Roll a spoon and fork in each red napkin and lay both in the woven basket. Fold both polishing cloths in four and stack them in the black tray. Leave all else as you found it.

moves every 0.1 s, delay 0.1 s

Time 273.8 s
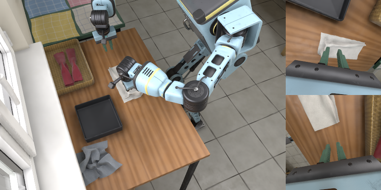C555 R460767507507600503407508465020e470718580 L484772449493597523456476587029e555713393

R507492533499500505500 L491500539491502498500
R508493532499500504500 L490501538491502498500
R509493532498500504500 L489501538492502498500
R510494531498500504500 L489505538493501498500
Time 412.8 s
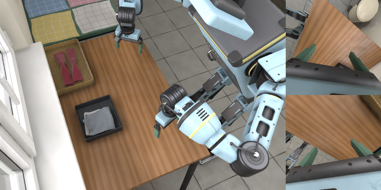C555 R487753489500600500404500529108e506703565 L531750379498600499430498429108e590706328

hold
hold
hold
hold
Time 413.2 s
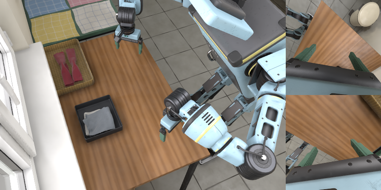C555 R487753489500600500404500529108e506703565 L535750377500600500433500426108e593706327

hold
hold
hold
hold
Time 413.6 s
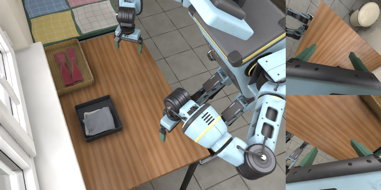C555 R487753489500600500404500529108e506703565 L535750377500600500432500426108e593706327

hold
hold
hold
hold
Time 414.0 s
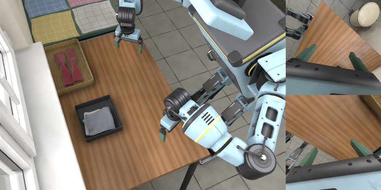C555 R487753489500600500404500529108e506703565 L535750377500600500432500426108e593706327

done
